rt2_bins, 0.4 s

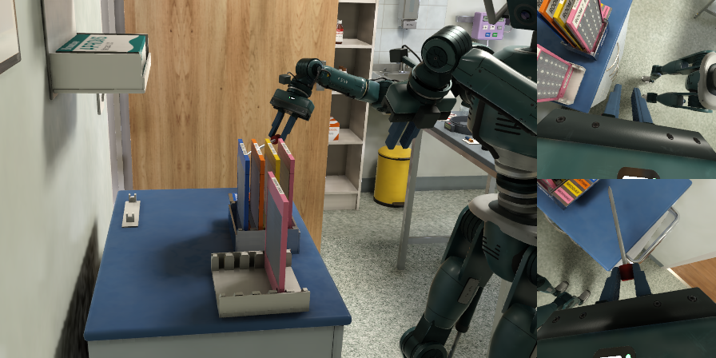R 477 -412 1071, 51 27 -81, 68 -71 19, 22. L 446 146 1216, 0 -51 -86, -100 1 -1, 19. Base. Camera 1006 1031 1510, -31 -89 -35, -95 32 3

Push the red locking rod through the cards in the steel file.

0 128 128 128 128 128 128 255 128 128 128 128 128 128 211 94 147 115
